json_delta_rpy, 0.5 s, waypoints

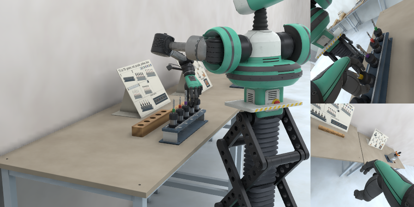R 357 -421 1061, 0 1 -100, 100 9 0, 58, tips 15 10 124, 24 83 125, 6 83 125, -10 40 66, -22 40 59. L 390 111 933, 0 1 -100, 99 -15 0, 45, tips 15 -15 125, 24 -75 125, 7 -76 126, -10 -43 56, -22 -41 51. Base. Camera -1479 1286 1473, 86 -45 -24, -46 -89 0

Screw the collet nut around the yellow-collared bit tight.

{"right": {"position": {"x": -0.3, "y": 0.3, "z": 0.5}, "thumb": {"thumb_x": 0.1, "thumb_y": 0.1, "thumb_z": 0.0}, "index": {"index_x": 0.0, "index_y": -0.4, "index_z": -0.1}, "middle": {"middle_x": 0.0, "middle_y": 0.1, "middle_z": -0.1}, "ring": {"ring_x": 0.0, "ring_y": 0.0, "ring_z": 0.1}, "little": {"little_x": 0.2, "little_y": 0.0, "little_z": -0.3}}, "left": {"position": {"x": -1.6, "y": -1.9, "z": -0.5}, "rotation": {"roll": -0.4, "pitch": 0.0, "yaw": 62.2}, "grip": 0.50, "thumb": {"thumb_x": 0.0, "thumb_y": 0.4, "thumb_z": 0.0}, "index": {"index_x": 0.0, "index_y": -2.4, "index_z": 0.0}, "middle": {"middle_x": 0.0, "middle_y": -2.6, "middle_z": -0.5}, "ring": {"ring_x": 0.1, "ring_y": 2.3, "ring_z": 8.4}, "little": {"little_x": 0.2, "little_y": 1.5, "little_z": 6.5}}, "base": {"forward": 0.0, "left": -0.1, "turn_left": 0.0}}
